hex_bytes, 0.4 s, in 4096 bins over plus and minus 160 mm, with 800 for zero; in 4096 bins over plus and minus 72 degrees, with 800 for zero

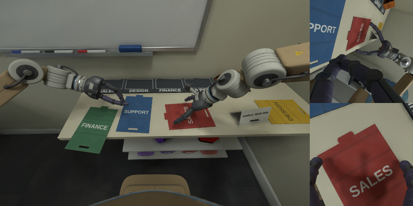R 126 429 314, -44 87 24, 47 0 88, 126, tips 0 -73 146, 0 73 147. L -122 345 325, 91 41 1, 38 -86 35, 0, tips 0 -27 136, 0 -34 156. Base. Head 0 50. Camera 1239, 0 77 64, 100 0 0

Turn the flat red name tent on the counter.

73282693C80080080000D800800800800800800800800800800800800FFF8007FF7EF800800800800800800800800
